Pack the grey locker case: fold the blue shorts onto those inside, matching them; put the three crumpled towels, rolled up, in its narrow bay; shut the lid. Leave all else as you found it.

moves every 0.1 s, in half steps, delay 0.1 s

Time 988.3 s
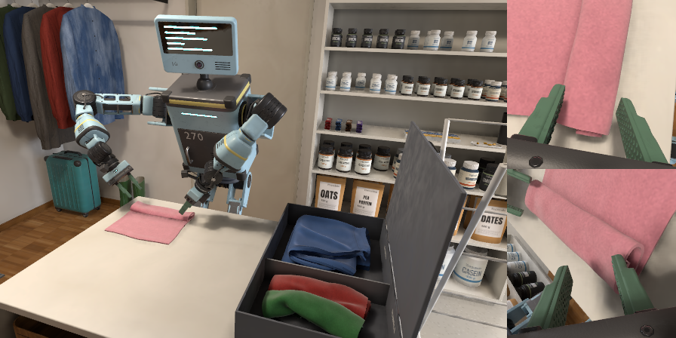C520 R383641562566573481428555458042e311562629 L434650549444581518531500595060e514545533

R517504494480480509500 L486494502e494494500
R516504497480478509508 L486494502e487498500
R515502495479476507500e507498483 Le493496498
R516508497481476506508e508502480 Le500500500
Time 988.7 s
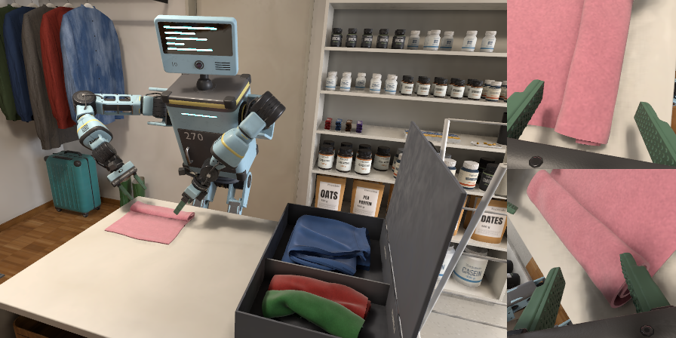C520 R386641561564574479432541439058e311562627 L431648549444581518531501595092e512544533

R518506496482476508500e507502483 Le500500500
R516510499482478508507 L500502500e502500499
R516508497482478508500 Le500500500
R514508498482478508507 Le500500500
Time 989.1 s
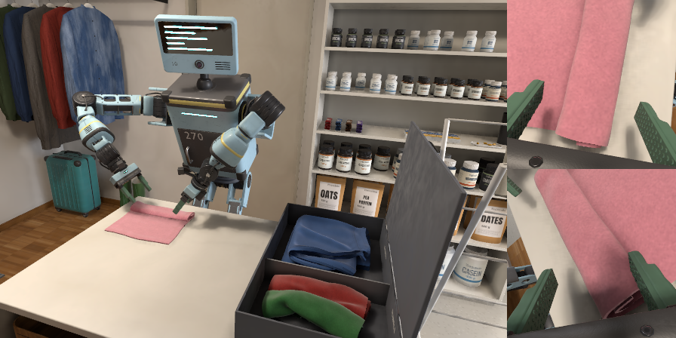C520 R390643560563575480443527422073e313562623 L431648549444581518531501595092e512544533

R513506496482480508500 Le500500500
R514508498484480508506 L500500500e503500501
R512506498485482507500 Le498498501
R510508497485482505506
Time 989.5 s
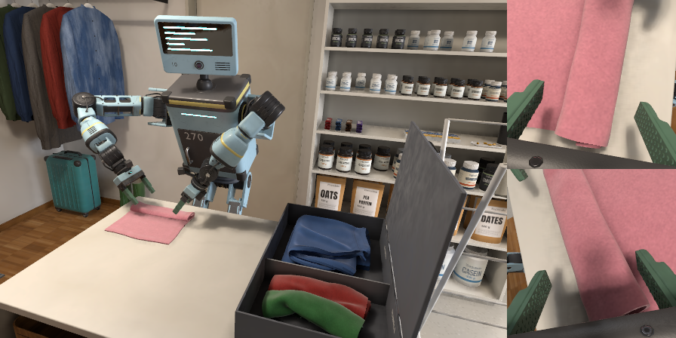C520 R393645559562576480456513411086e314563620 L431648549444581518531501595092e512544533

R510510499487482504500e501514496
R510508499487484506500e501518497
hold
R502502499498498501500
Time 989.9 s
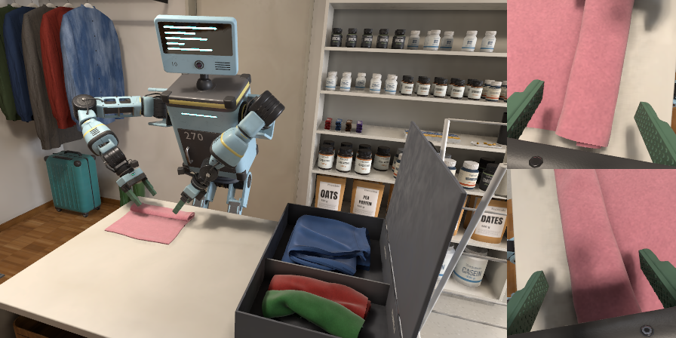C520 R395646559561577480468501405092e315565618 L431648549444581518531501595092e512543533

hold
hold
R497514497498500501503 L498510501502498499497
R494526494498498501500 L498522501e484512497
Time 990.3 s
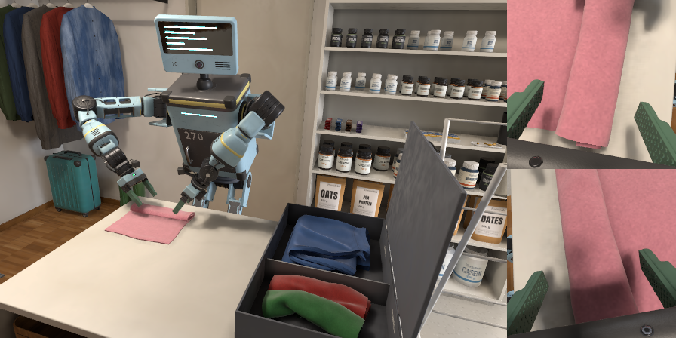C520 R396647559561577480469500405092e315566618 L431648549444581518531501595092e512543533

R496532495 L500530500e482518495
R499530496 L499530498e492522494
R500526500 L499526498e492522494
R500522500 L500522500e498522494
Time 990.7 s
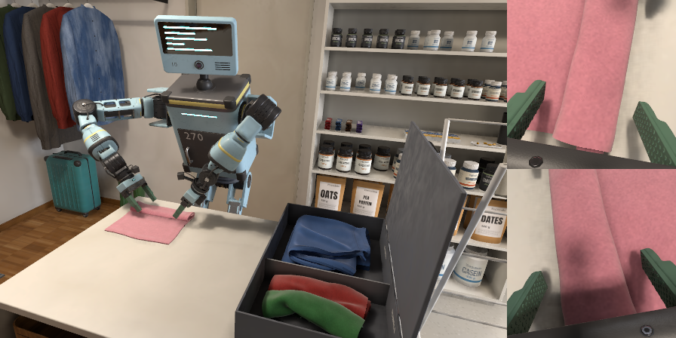C520 R395653558561577480470500405095e316570617 L431653549444581518531500595089e509547532

R501516502 L499516504503502501500e531548492
R500508500500500500489 L501508502500500500492e565566491
R501506502 L506506498e556556496
R501500502500500500482 L503500497498498501489e534532500
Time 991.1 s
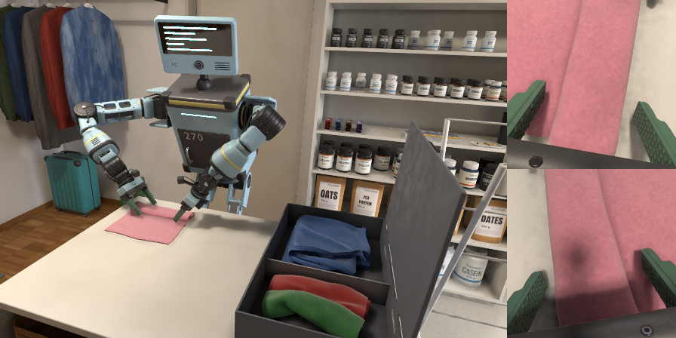C520 R395657558561577480469500405093e316572616 L431657550444581519531499595082e515557531

R499502504 Le523522501
R501500502500500500491 L499498503500500500492e515516501
R503502503 L502502506e515520501
R503500503500500500494 L502500506500500500495e520522502
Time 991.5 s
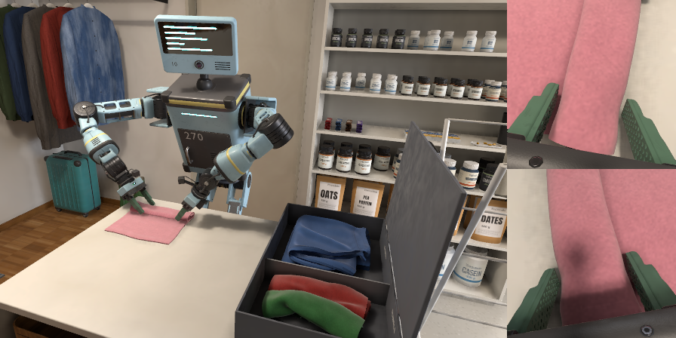C520 R395657558561577480469500405066e316572616 L431657549444581518530500595063e521563531

R502498506 L502500508e521526501
R502498506500500500493 L502500506500500500493e522526503
R502500508 L502502508e520526504
R502500506500500500494 L504500507500500500495e518524505
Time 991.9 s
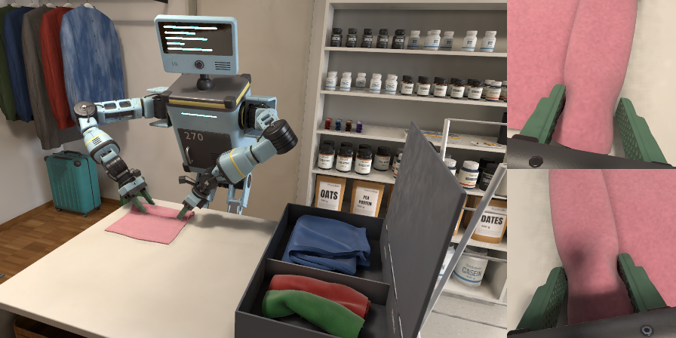C520 R396657559561577480469500405053e316572616 L431657551444581518530500595051e525568531

R502500506 L502500508e516522503
R502502508500500500494e497504505 L502502508500500500493e516522503
R504500507e497504505 L502500506e515520506
R504500507500500500493 L502500506500500500494e515520506
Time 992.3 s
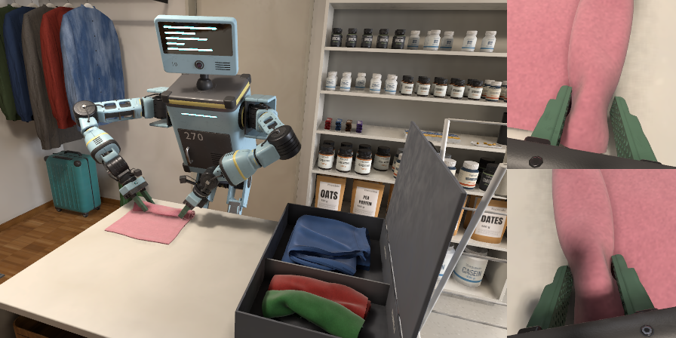C520 R396657561561577480469500405041e316572617 L432657552444581518530500595039e529573532

R502500508 L502500506e515520506
R502500508500500500494 L504500507500500500494e512518504
R502500506 L504500507e512516504
R502500506500500500497e496506508 L502500506e510516505
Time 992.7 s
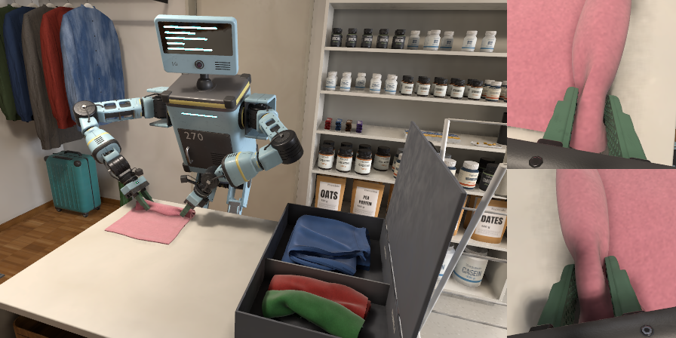C520 R397657562561577480469500405028e315572617 L433657553444581518530500595027e532577534

L501500504
hold
hold
hold
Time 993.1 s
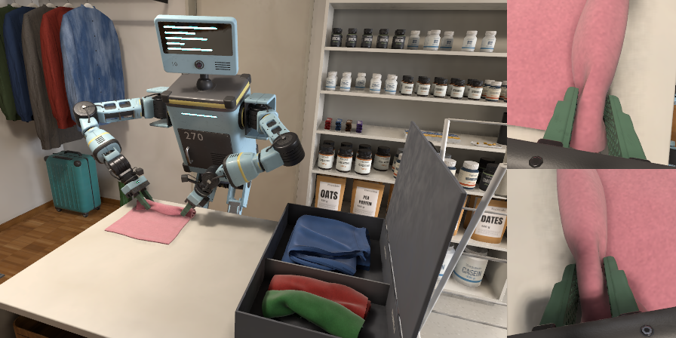C520 R397657563561577480469499405025e315572618 L433657554444581518530500595027e533579534

R499500498502500499511 L497500497500502500509
R498498494502500499526 L496500495501502502523e503512503
R495496491 L495496491
R494490487500502500520 L496490487500500500517
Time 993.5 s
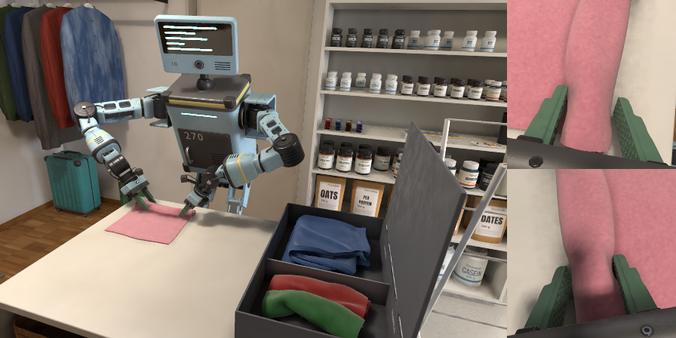C520 R397656562561577481469500405051e315573618 L433657553444581519531500595051e533580534

R494482487 L494480487
R496474489500500500503 L495474491500500500503
R498466492 L498466494
R498462494500500500495 L498460494500500500495
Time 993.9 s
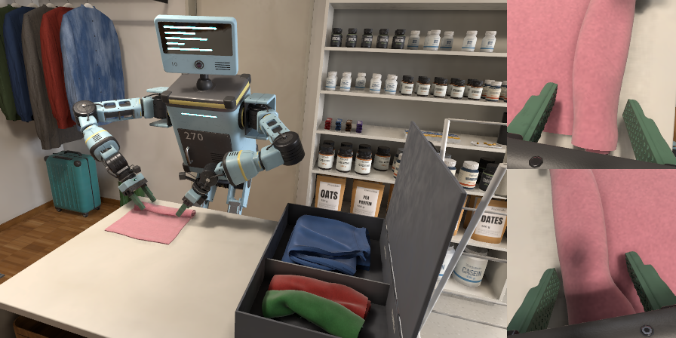C520 R396652560561576480469501405067e315571619 L432652551444581518531500595067e534578534

R498462492 L498460492
R494464487500500500495 L496466487500500500496e499476498
R489472478 L496472476e501478497
R482480472500500500495 L500482468500500500496e502486499
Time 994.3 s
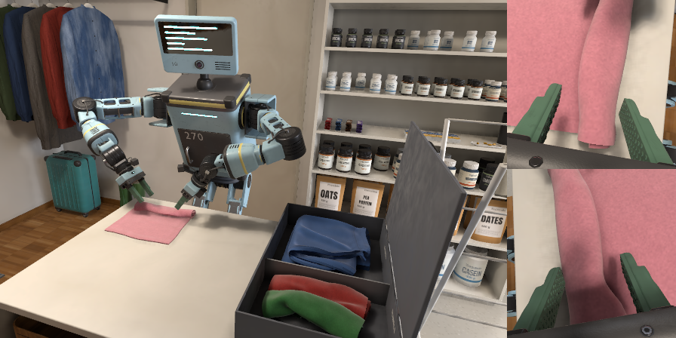C520 R395644558561577480469500405057e314568620 L431644548444581518531500595059e535574534

R479484469 L502486461
R478484465500500500497 L503486457500500500497
R479494463501498504500 L502490455
R480498458502498506500 L500490454502500499497
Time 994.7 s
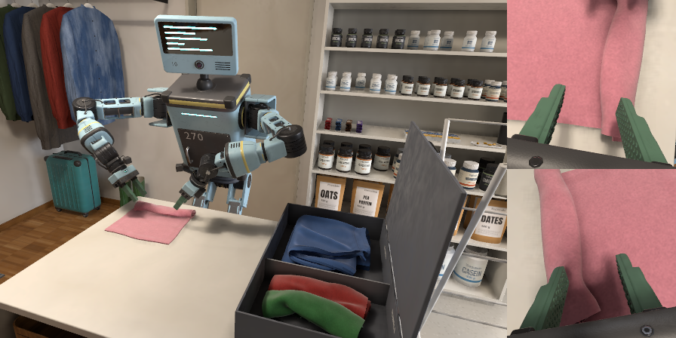C520 R390640551561577480469501405049e314568620 L431641539444581518531500595052e535572534

R479502456504498507500 L499494452
R477502455507498508500e521494462 L496498451501500497500
R476504453508496510500e524492458 L496502449502498493500
R476506453508496510497e526498458 L496502449501496491497
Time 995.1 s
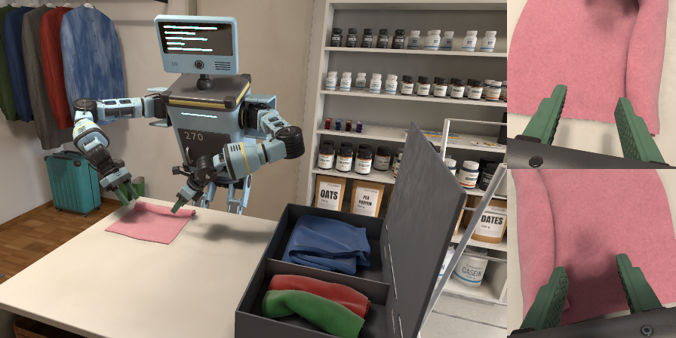C520 R386640541557581485471503404049e317568613 L431640529446582519531498595049e534573534

R477510457507498508500e525502460 L496506451501496489500
R479508454505498509500e525502462 L496506451501498489500
R480508458505498509500 L496508455501498491500
R481508460505498509500 L494510458502496493500
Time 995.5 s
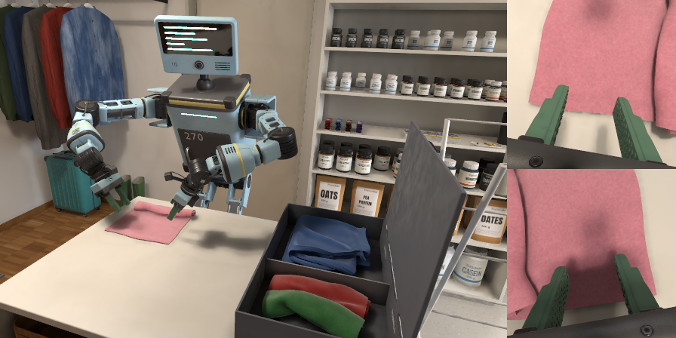C520 R381642531552585490473506404046e323568604 L430642518452586519528495596046e528573532

R481512462505498509500 L495512460502498493500e465500495
R485512467504498507497 L494512464502498493497
R491508480 L495508478501498496500
R496506495501500502497 L498506494
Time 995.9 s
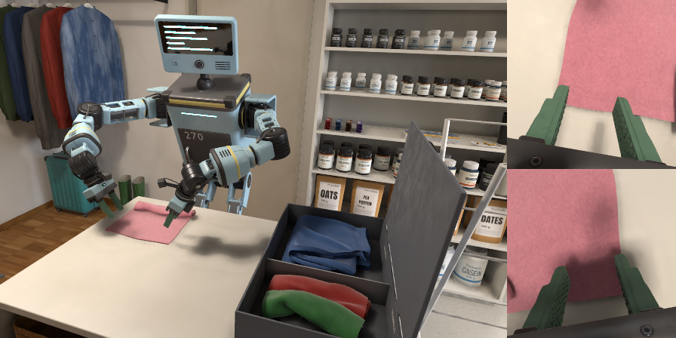C520 R378644523548588495474508404046e329569597 L429644509456588520526492596043e521573531

R500498500501500502497 L500498500
R500498500
R499500498500500500500
hold
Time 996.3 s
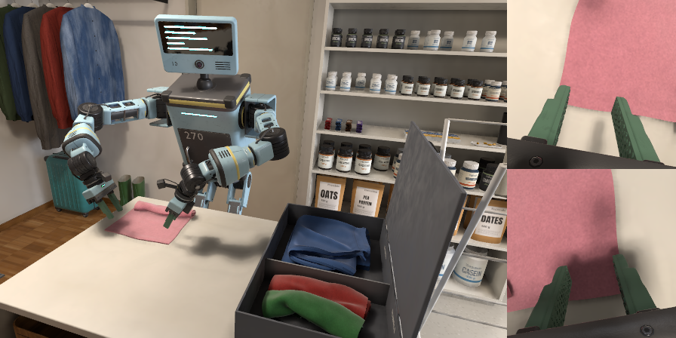C520 R377644523547588495474508404043e330569596 L429644509456588519526492596043e520574531

hold
hold
R495512497 L494508496499500498500
R491522492501502502500 L489518493
R489530491501502504500 L485526492499500496500
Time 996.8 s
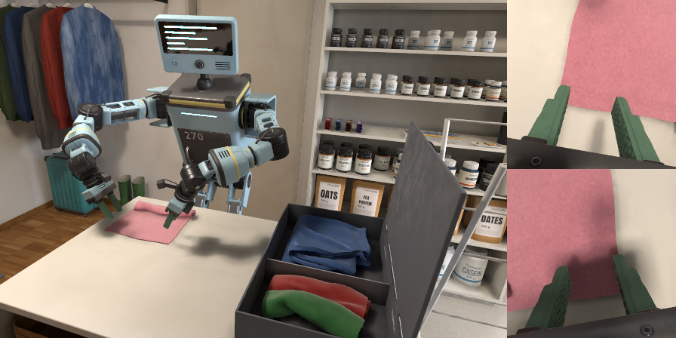C520 R377645523547588495474508404043e330570596 L428645509456588519526492596043e519574531

R489532491 L486526490499500496500
R494534494499500504500 L489526493499500496500
R496534495 L492528494
R499530496 L494530494499500498500
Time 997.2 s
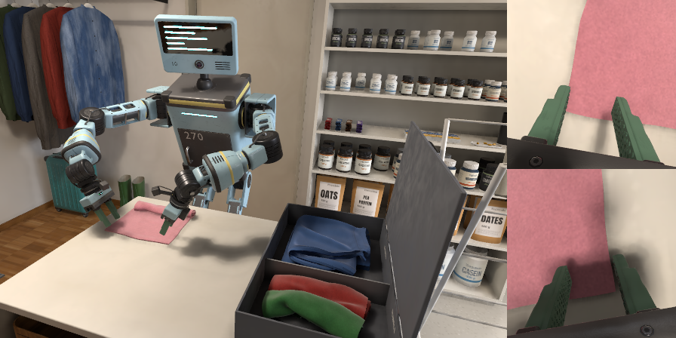C520 R375652521545589495473508404043e333574594 L425651507459589519526492596043e514577531

R499528498500502500500 L496528495
R499516498 L497526497
L499524498
L499514498
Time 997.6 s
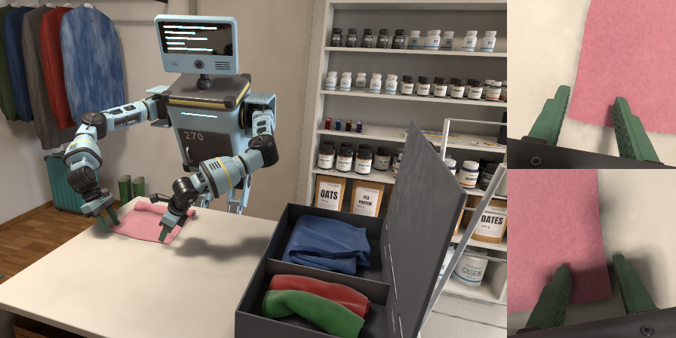C520 R374658520544589495472508404043e334578593 L424657506460590519526492596043e510581531

hold
hold
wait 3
R500502500
R503504501 L498502501
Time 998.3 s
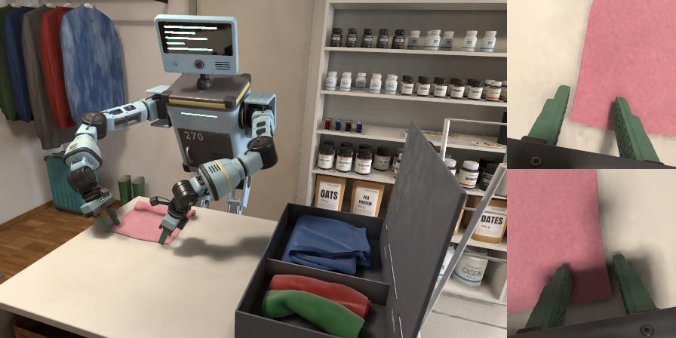C520 R375658520544589494472508404043e334578593 L424659506460590519526492596043e510582531

R503504501 L499504503
R502504499 L499506503
R502504499 L498504501
R504506499500500500495 L498504501498500501494
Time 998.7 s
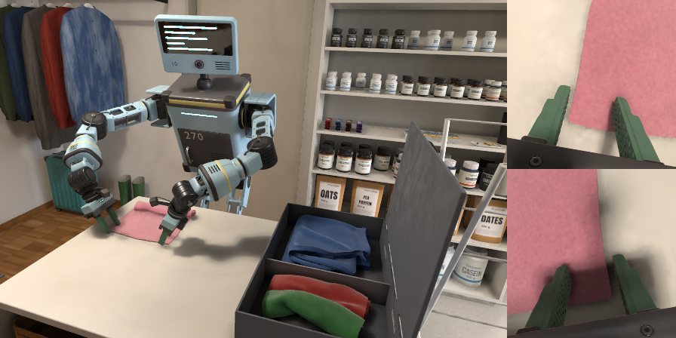C520 R375658520544590494472508404043e334578593 L424659506460590519526492596043e510583531

R503504501 L499504503
R504504505500498500493 L499504504500500500492
R504504507 L499504504
R502504508500500500494 L499504504500500500494
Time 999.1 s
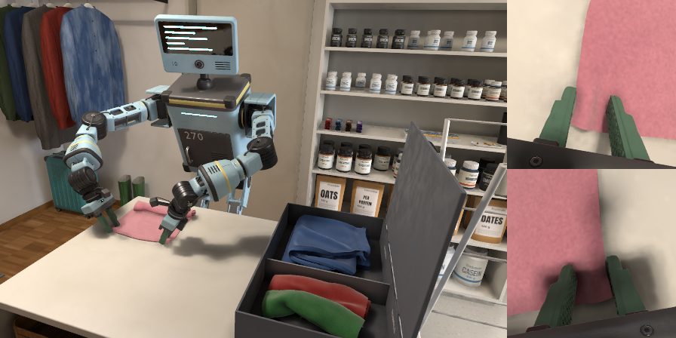C520 R375658521544590494472507404031e334578593 L424660507459590518526492596031e510583531

R502504508 L500504506
R502504506500500500494 L502504506500500500494
R502504506 L502504508
R502504506502500499494 L502504506499500498494
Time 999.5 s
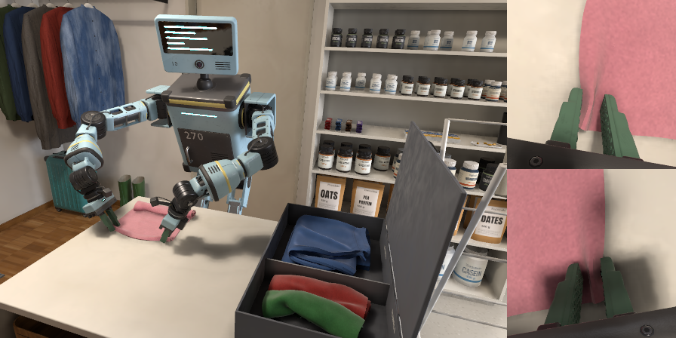C520 R376658522544590494473507404019e333578594 L424660508459590518526493596019e510583531

R502504508 L502504508
R502504506500500500495 L502506506502500499495
R502504506 L502506506
R500506506 L502506506
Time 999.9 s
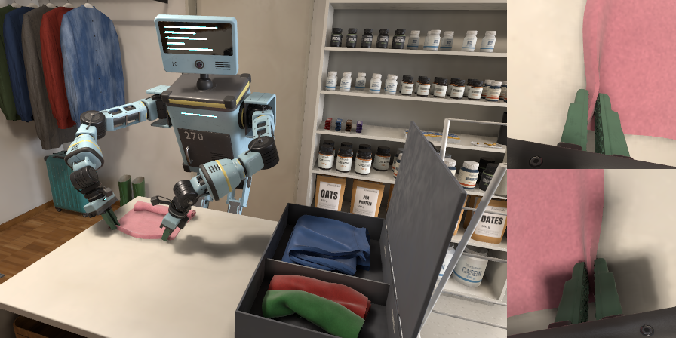C520 R376658523544590495473508404007e333577595 L424660509460590518526492596008e511582531

R501504508 L502506508
L504506507500500500495
R502506506 L504506505
hold
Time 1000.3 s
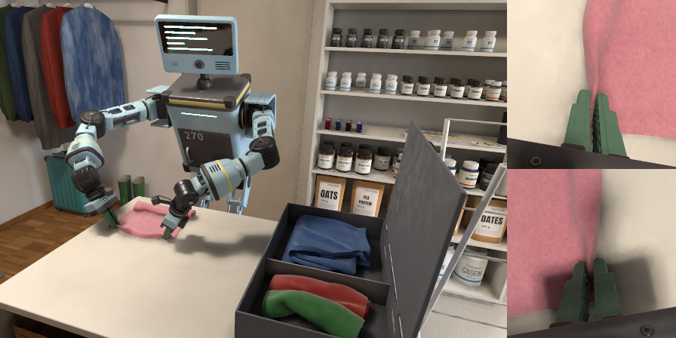C520 R376658524544589494473507404007e332577595 L424660511459589518526492596004e512582531

hold
hold
L502506499499500498500
hold
hold
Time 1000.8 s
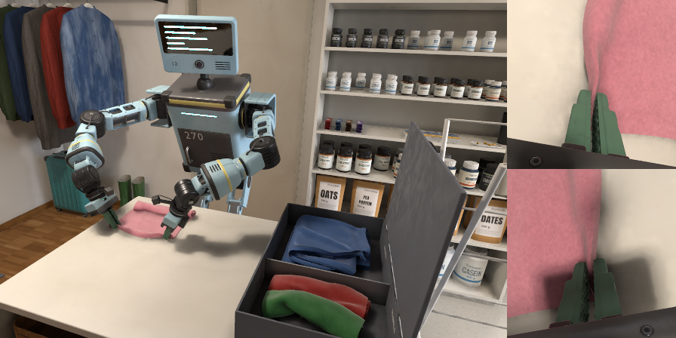C520 R376658524544589494473507404007e332577595 L424660511459590518526492596004e512582531

hold
R501504504 L504506499
R502500506 L504502501
R502486508 L506488504
R503468510502502499500 L507474508
R504450513499502498495 L506460513501500502500
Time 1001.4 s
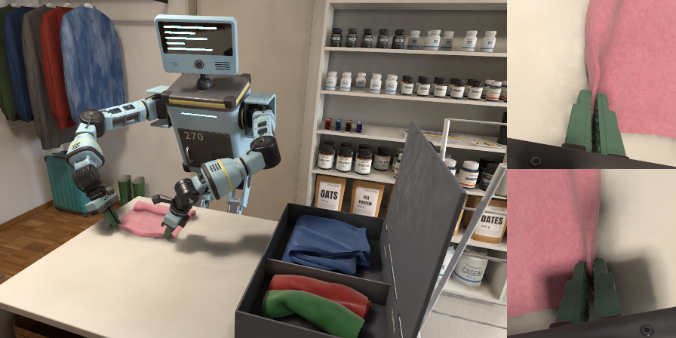C520 R377657525544590495473508404007e331576596 L425659511460590518526492596004e513581531

R507444521499500496500 L506452517
R508442525498502494500 L507450521501502502500
R509442529496502493500 L508450525501502502500
R511444532496502493500e471466535 L509454529499502504500
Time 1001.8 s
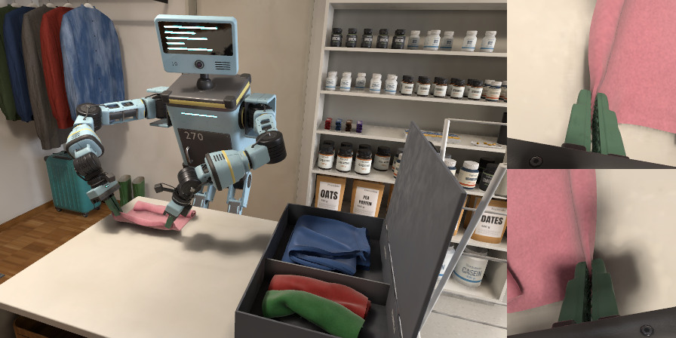C520 R378645529546588493471508404004e326570601 L426649515458589518527493596004e518576531

R511450534496502495500 L510458530497502505500e530470501
R509470522497500497500 L507476521
hold
R500502500 L500502500
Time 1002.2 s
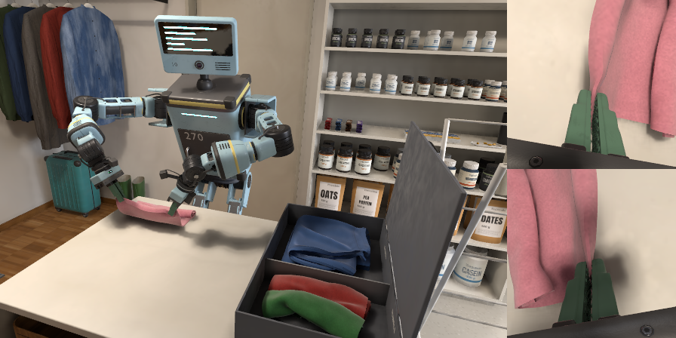C520 R380635536549586490471505405004e321564608 L428640520456588517528495596004e524570531

hold
hold
R507476521496502499500 L506480519496500501500
R514456544491502497500 L512462538493500504500
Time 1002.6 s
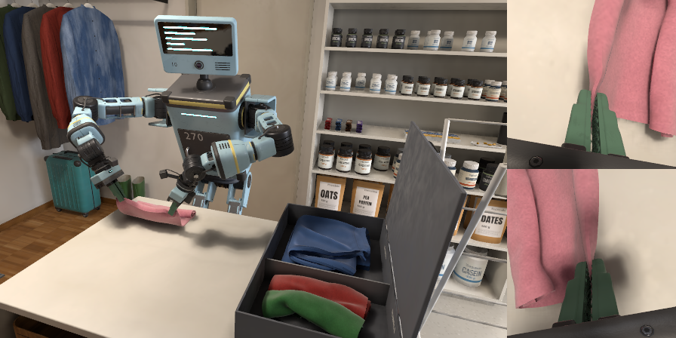C520 R380635536550586490471506404004e321564608 L428640520456588518528494596004e524570531

R521452556490502495500 L517458551493502504500
R522462562492500494500 L520468554495502504500
R522474560491500497500e479482551 L519480551494502506500
R523486558489502497500 L519490551492502507500
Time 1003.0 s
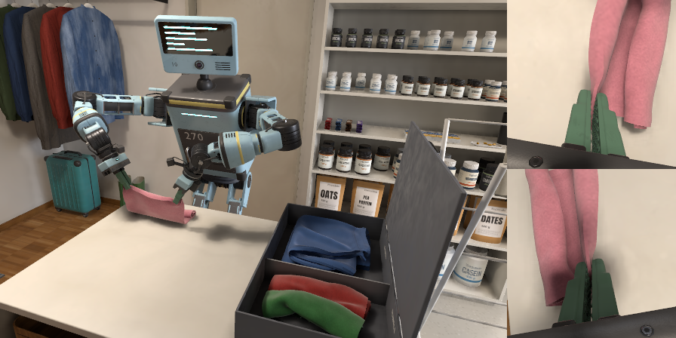C520 R384626547552584484470500405004e315560619 L431632530453587514529500596004e532565533

R524496560488502496500 L517498551491502505500
R521504558490500495500 L517506551491502505500
R515508546491500497500 L514508542493502504500
R513514532493500498500 L513512534495502504500e519522506
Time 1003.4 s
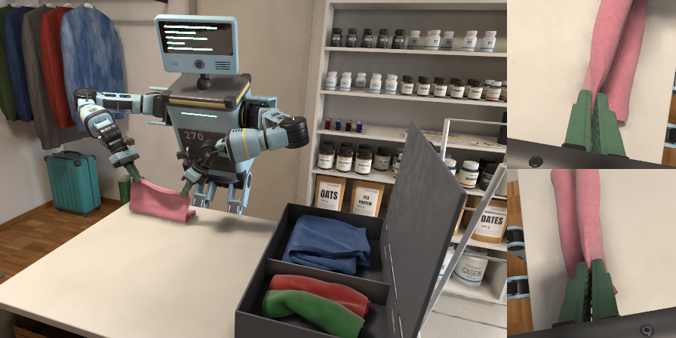C520 R389625560554581477469493405004e311559630 L435631541449586509530508595004e538564535

R511516526496500499500 L511516532495502504500e522558510
R511518526494500500500 L510518530495502504500e527598518
R512528530491500499500 L513524532493502504500e528616529
R511540534491500499500 L514532535491502505500e526608536
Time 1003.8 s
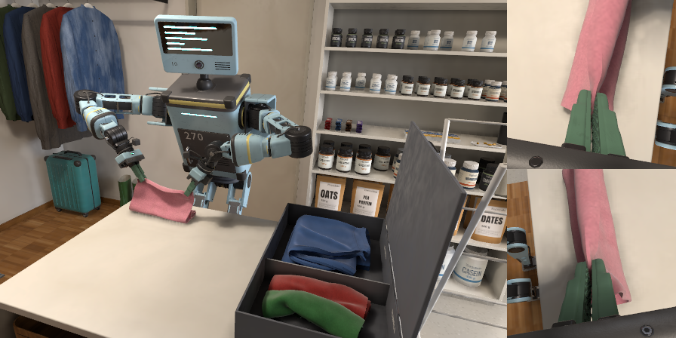C520 R391628566554579473469489406004e309561634 L438634549447585507531512594004e543576537

R512548536491500499500 L514538537491500505500e523592539
R511554534491502499500e495546523 L514542537490500503500e519576540
R509558529489502499500e496558527 L513546534489502504500e519562538
R507552523487500500500e499554523 L509546527489502506500e516552537
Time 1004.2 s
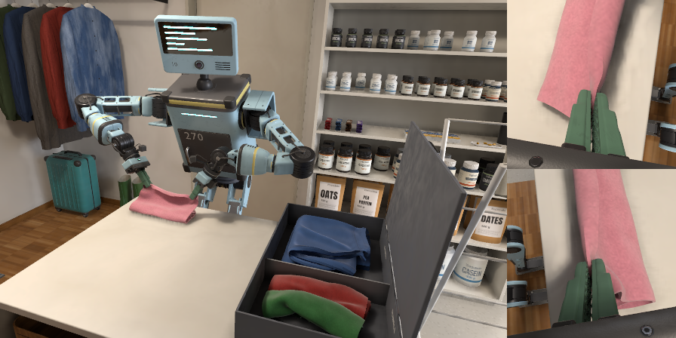C520 R394639574555577468468483407004e308568639 L441642557444583502531519593004e548597546

R504546518490500501500e501546521 L506546519491502505500e514548535
R502540512492500502500e502542518 L504540513490500503500e511544534
R499536504494500502500e504534511 L502534506494500502500e507536529
R498532501e504526505 L501530502e506528523
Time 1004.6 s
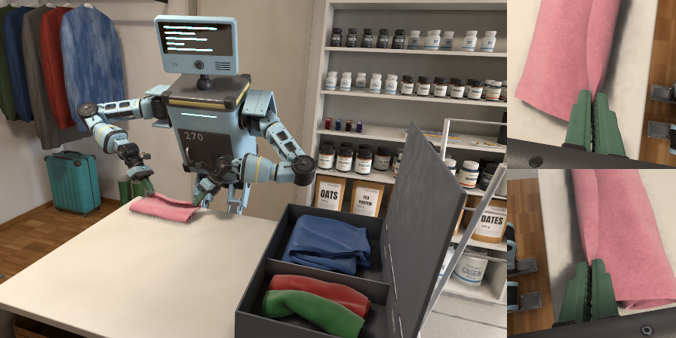C520 R395649578555575462468477408004e308579643 L443651561442581496531527591004e551607553

R500520500e503516501 L500522500
R500508500e501508502 L500510500498500501500
R500502500
hold
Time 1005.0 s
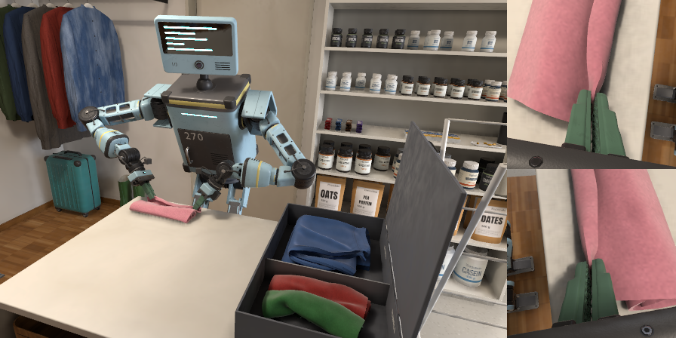C520 R395654578555574461468476408004e309583644 L443656561441581496531528591004e552611556

hold
hold
R501498504502502499511 L501498504503502501511
R502496508504504499526 L503496510507504502526e509502510
R504494513504502494500 L506494513509504503500e513504515
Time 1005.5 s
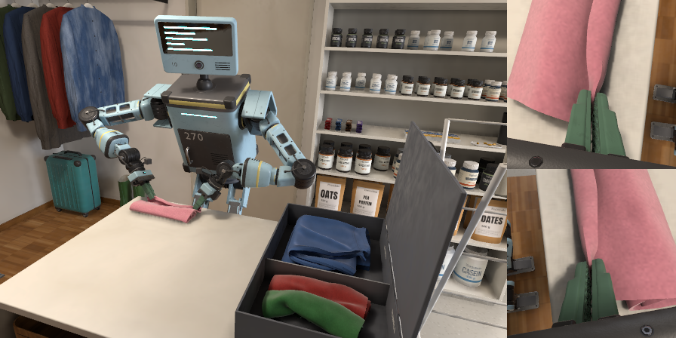C520 R395654579555574462468476408010e309583644 L443656562441581497532527591004e552611556

R503492516505500490509 L509492514512504504515e517498513
R496486514507498489500e495488518 L511486509513504506500
R490478509506498487500e495482523 L513476500513502506500
R485472507504498488500e494474525 L516470492512500504500
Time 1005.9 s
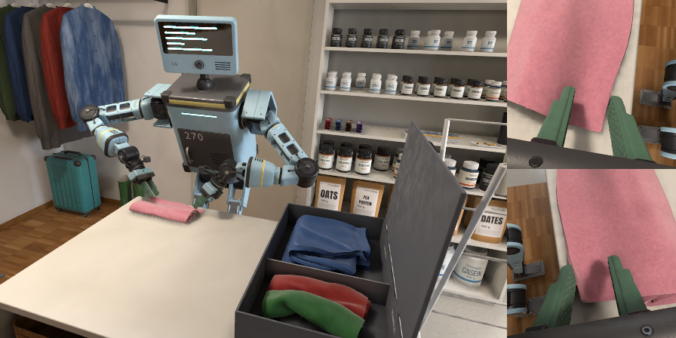C520 R396652582559573464466482408034e308581647 L445653564438578505534521592034e556610559

R478464503504498488500 L519464487512502504500
R468464500505498490500 L521462480512502504500
R460462494504500492500 L524460469509500503500
R456462487503500495500 L524460458508500504500
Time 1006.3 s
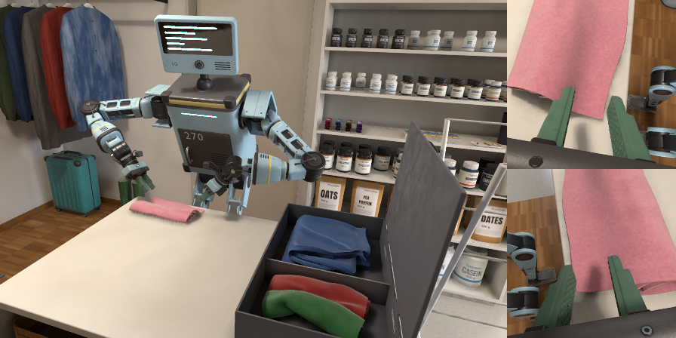C520 R390645582565569468466488407034e307575654 L449646561436576513534513593034e561603559

R451464480503498495500 L522464451
R452470476 L519468448503502501500
R456478476 L514476453
R474488485 L508486472
